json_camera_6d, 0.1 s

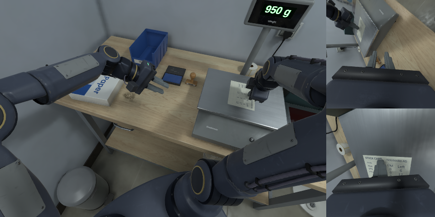R 370 -61 653, 17 22 96, -34 93 -15, 0. L 0 -79 595, 78 30 55, -60 62 51, 22. Camera 607, 0 -60 -80
{"right": {"position": [0.370, -0.061, 0.653], "rotation": [0.926, 0.295, -0.237, -0.336, 0.929, -0.153], "gripper": 0.000}, "left": {"position": [0.000, -0.079, 0.595], "rotation": [0.189, 0.730, -0.657, -0.601, 0.615, 0.511], "gripper": 0.022}}

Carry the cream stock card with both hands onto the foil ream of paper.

{"right": {"position": [0.348, -0.066, 0.661], "rotation": [0.927, 0.295, -0.233, -0.336, 0.928, -0.160], "gripper": 0.000}, "left": {"position": [0.014, -0.080, 0.610], "rotation": [0.154, 0.739, -0.656, -0.521, 0.625, 0.582], "gripper": 0.022}}
